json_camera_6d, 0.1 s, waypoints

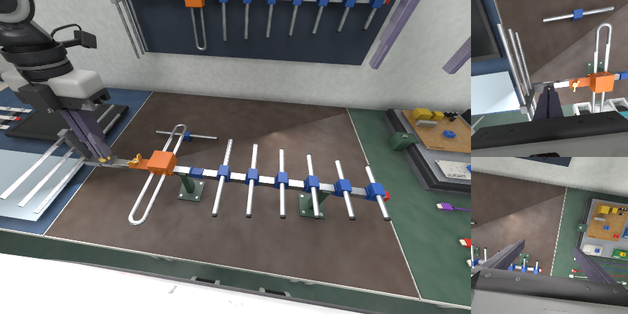R 348 -183 350, 0 62 78, 99 11 -9, 128. L -294 -13 395, -3 72 70, 99 12 -8, 3. Base. Head 8 52. Camera 434, 0 -62 -78
{"right": {"position": [0.348, -0.183, 0.350], "rotation": [0.138, -0.777, 0.614, 0.990, 0.109, -0.085], "gripper": 0.128}, "left": {"position": [-0.294, -0.013, 0.395], "rotation": [0.142, -0.687, 0.713, 0.989, 0.120, -0.082], "gripper": 0.003}, "base": [0.000, 0.000, 0.000], "head": [0.138, 0.902]}

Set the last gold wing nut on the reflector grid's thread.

{"right": {"position": [0.348, -0.183, 0.350], "rotation": [0.138, -0.777, 0.614, 0.990, 0.109, -0.085], "gripper": 0.128}, "left": {"position": [-0.294, -0.012, 0.397], "rotation": [0.147, -0.682, 0.717, 0.989, 0.117, -0.092], "gripper": 0.030}, "base": [0.000, 0.000, 0.000], "head": [0.142, 0.901]}
